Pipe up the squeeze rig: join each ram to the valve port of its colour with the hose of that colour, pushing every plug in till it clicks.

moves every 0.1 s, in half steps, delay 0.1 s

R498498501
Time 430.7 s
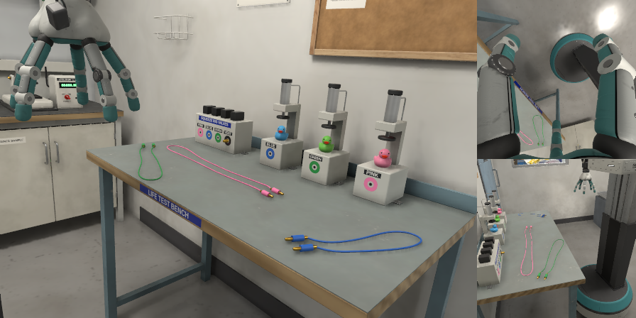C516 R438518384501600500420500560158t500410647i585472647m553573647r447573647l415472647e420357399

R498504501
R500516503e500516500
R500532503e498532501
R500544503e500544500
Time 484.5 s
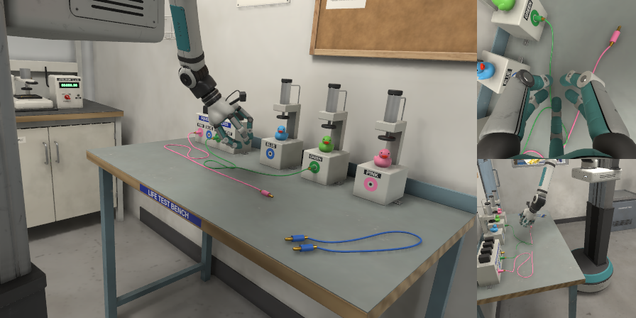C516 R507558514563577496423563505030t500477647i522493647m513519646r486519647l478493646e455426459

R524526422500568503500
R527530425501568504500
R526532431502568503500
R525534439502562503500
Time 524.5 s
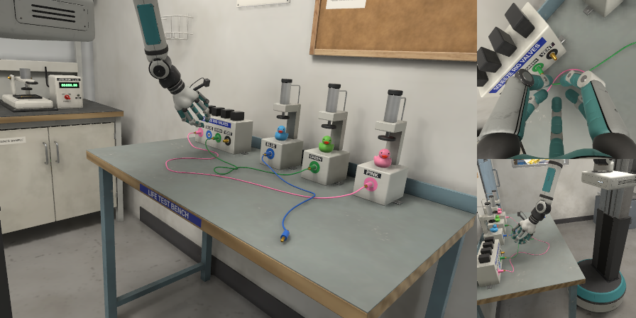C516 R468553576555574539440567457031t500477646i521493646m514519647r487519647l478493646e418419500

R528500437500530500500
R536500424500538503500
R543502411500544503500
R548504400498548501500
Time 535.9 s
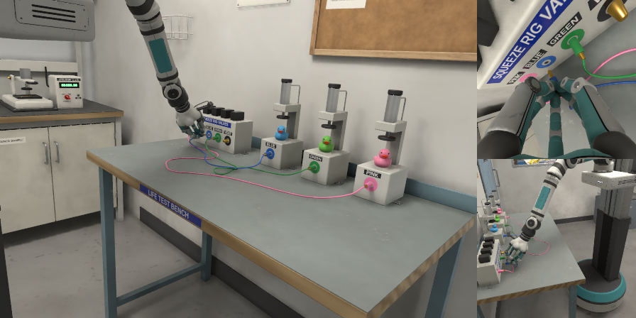C516 R461572605533575557437563454009t500489646i510497645m509510647r491509646l490496645e420448505

hold
R506500501
R512500503
R514498505
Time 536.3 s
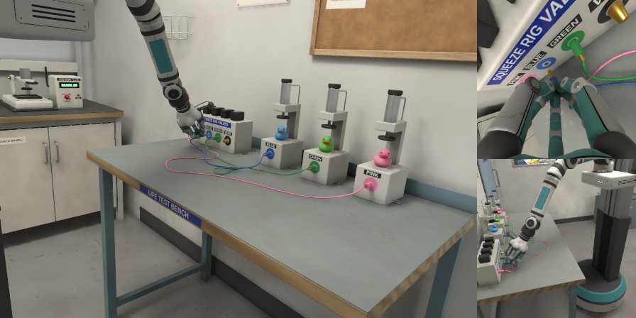C516 R462572605533575557437562454009t500489646i510497645m509510647r491509646l490496645e421449504

R511496504
R509496506
R510498503
R510498503
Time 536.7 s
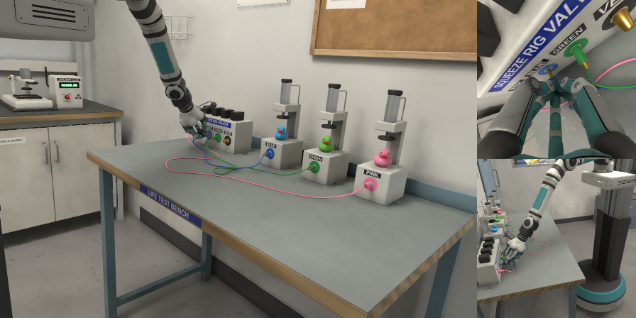C516 R464572607533575557437563454009t500489646i510497645m509510647r491509646l490496645e422451504

R508498501
hold
R502494499
hold
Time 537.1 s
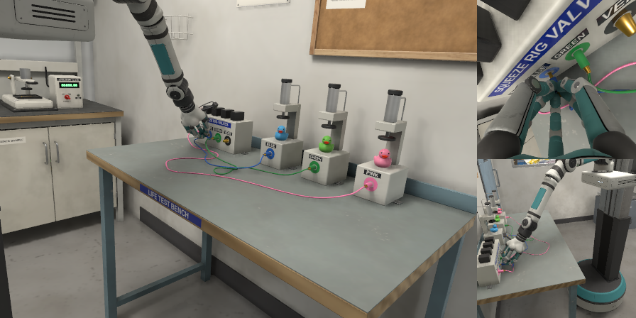C516 R465572608533575557437562454009t500489646i510497645m509510647r491509646l490496645e422452504

hold
R506496501t500504498i494502497m494494495r507495496l506502497
R511494504502500499500
R511494502505502496500
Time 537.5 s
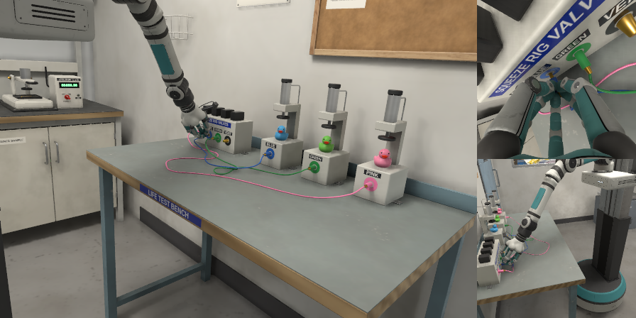C516 R466572609533575557437562454009t500489646i509497645m509510647r491510646l490497645e422453504

R510494503508502491500r506494496
R506498501510502490500
R507494502512504489500
R508494504518506484500
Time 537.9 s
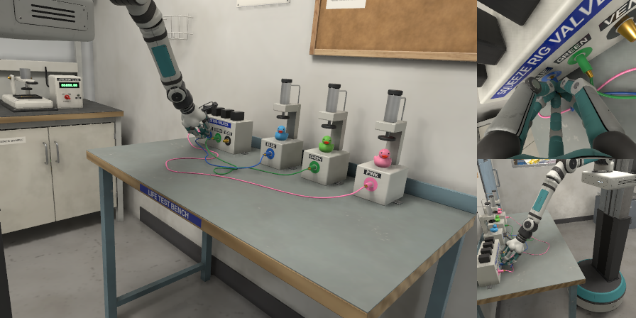C516 R467572609539569561441570460010t500489646i509498645m509511647r491511647l491498645e421454504

R508494504525508477500
R508494507528506477500
R509492508523506481500m493492495
R512490509521506482500
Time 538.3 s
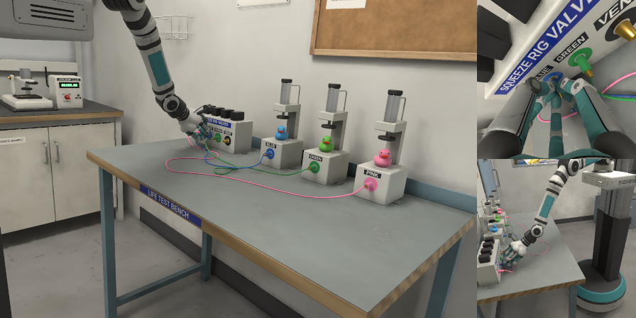C516 R466572609549555568449581472011t500490646i509498645m510512647r490512647l491498645e418459504

R513490510520506483500r507492495
R515488514515504486500m493492495
R519486516
hold
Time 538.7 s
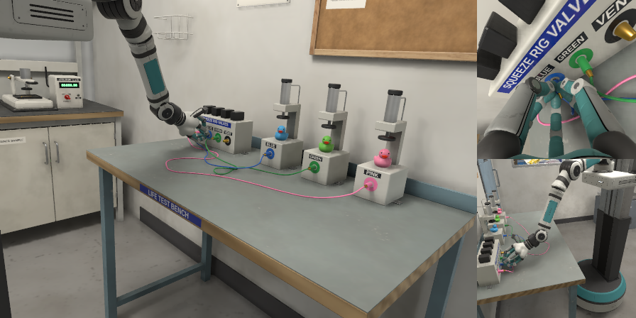C516 R466572609555546570455587479011t500490646i509498645m510512647r490512647l491498645e416464504

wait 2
R516488511
R514490509
R508494504
R503496500i496500498l504500498
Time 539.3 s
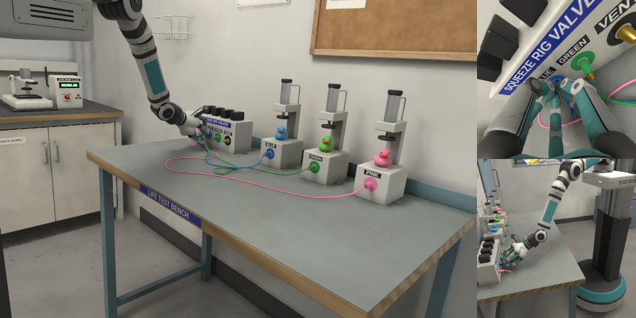C516 R467572610555545570455587479011t500490646i509498645m509511647r489511647l491498645e416464504

R499496496t500498499i501499499m497497497r504498497l499499499
R498494494t500491501i508496501m502504499r500504499l492497501
Rt500488501i512495502m504508500r498508500l488496502
Rm504508501r498508500
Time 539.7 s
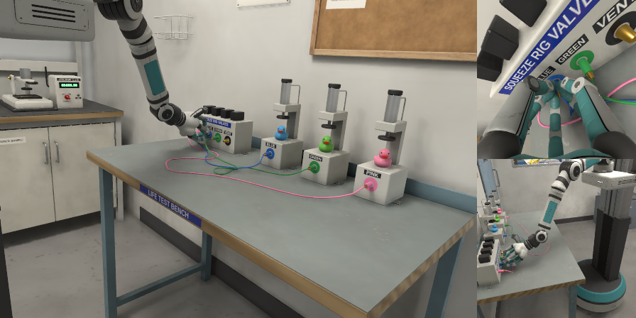C516 R467572609556544571456587481017t500484646i513496645m510512646r488512646l487496645e416463504

Ri507498501m503505501r498507500
hold
Rr500501500
Rr500499500
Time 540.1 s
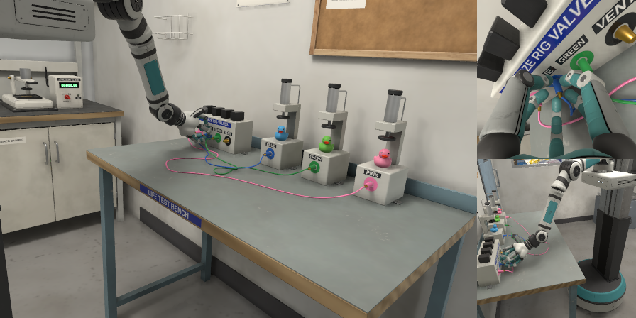C516 R467572609556544571456588481031t500477647i522493646m513519647r486520646l478493647e416463504

R499498498
hold
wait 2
R494494492
R486490485
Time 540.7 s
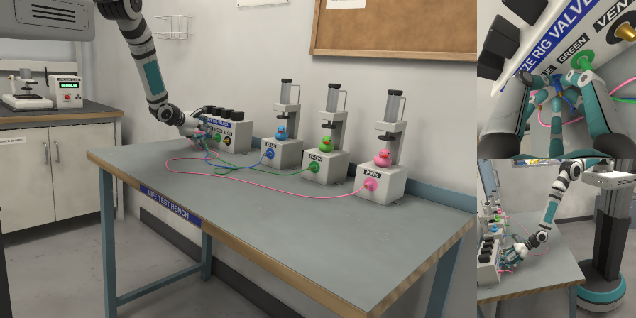C516 R466572609556544571456588481030t500477647i522493646m513519647r486519646l478493647e416463504

R480480480495500506500
R477466475487500512500
R473444473480496513500
R471432467471490511500
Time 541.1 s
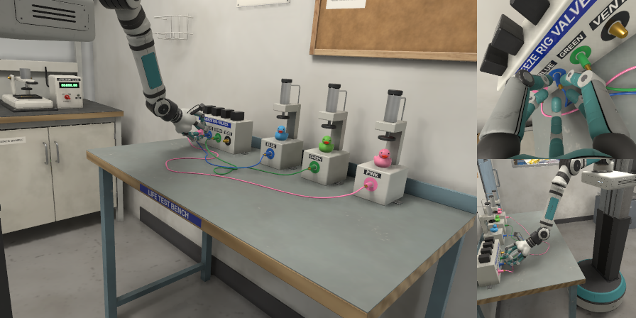C516 R462567605553551568451584475031t500477647i522493646m514519647r486519646l478493647e415448506

R471426467467488509500
R471426467464488509500
R471434471469490508500
R477442475473490507500
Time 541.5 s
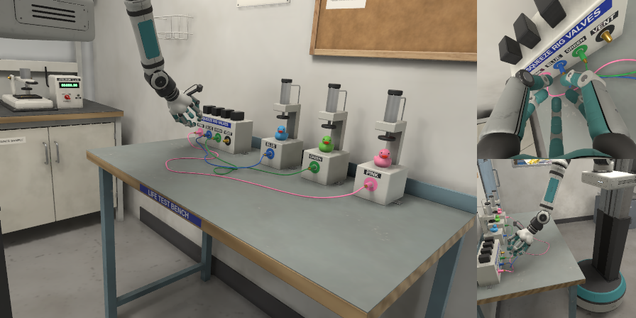C516 R455553598544569558449572453030t500477647i522493646m514519647r486519646l478493647e414425503

R479450478478490507500
R483456480481492504500
R485462484484494505500
R488472487488496504500
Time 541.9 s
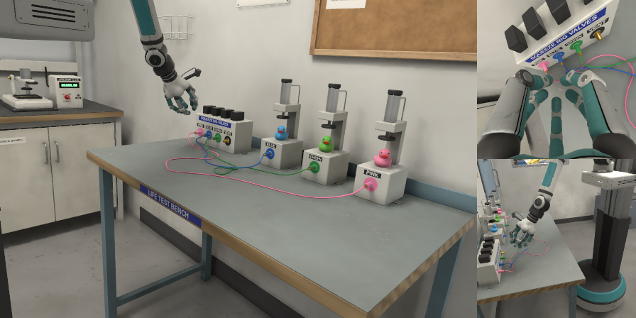C516 R451543594538579549450562439030t500477647i522493646m514519647r486519646l478493647e412414500

R493482490492498503500
R497492492496498501500
R501496494
hold
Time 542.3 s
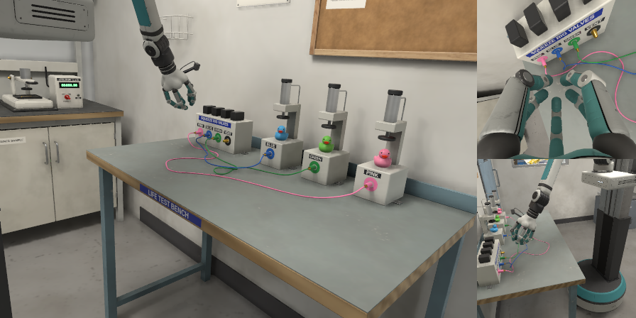C516 R449540593535582546450558435030t500477647i522493646m514519647r486519646l478493647e412412499

hold
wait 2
R501498494
hold
hold
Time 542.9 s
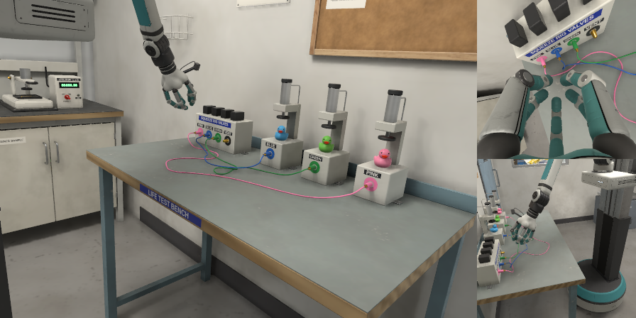C516 R449540593535582546450558435030t500477647i522493646m514519647r486519646l478493647e412412499

hold
hold
hold
hold
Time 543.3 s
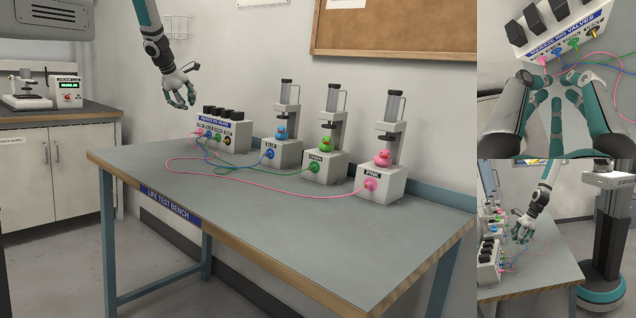C516 R449540593535582546450558435030t500477647i522493646m514519647r486519646l478493647e412412499

hold
hold
hold
hold
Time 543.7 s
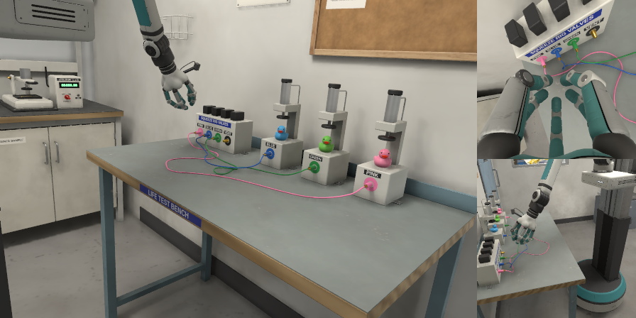C516 R449540593535582546450558435030t500477647i522493646m514519647r486519646l478493647e412412499

done
